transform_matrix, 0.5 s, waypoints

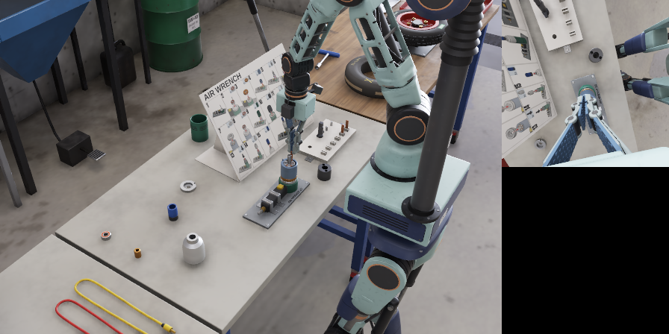R 361 -31 973, 0 0 -100, -100 4 0, 2. Base. Camera -330 1188 2029, 44 -64 -63, -83 -56 -1
matrix: -0.035 -0.999 0.000 0.361 -0.999 0.035 0.000 -0.031 0.000 0.001 -1.000 0.973; gripper: 0.002
base: 0.000 0.000 0.000

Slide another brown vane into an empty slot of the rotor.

matrix: -0.035 -0.999 0.001 0.361 -0.999 0.035 0.001 -0.032 -0.001 -0.001 -1.000 0.945; gripper: 0.000
